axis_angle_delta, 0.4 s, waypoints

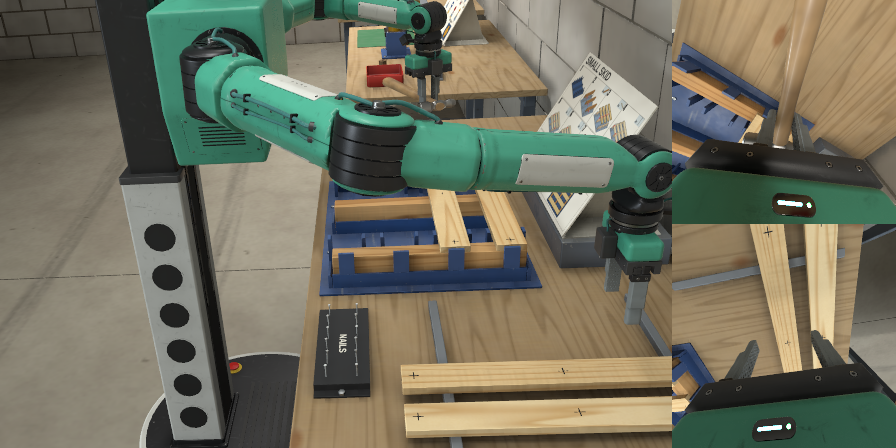R 679 -495 158, -1 -1 -100, 1 -100 1, 78. L 477 400 196, 0 0 -100, 91 41 1, 24. Base. Camera 320 -1392 749, -5 89 -45, 100 3 -6

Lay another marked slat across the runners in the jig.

right position: -6.1 0.4 -8.6; rotation: -0.05 0.11 -0.99 0.5
left position: 0.0 0.0 0.2; rotation: -0.73 -0.68 0.08 0.1; gripper: 0.0
base: 0.0 0.0 0.0
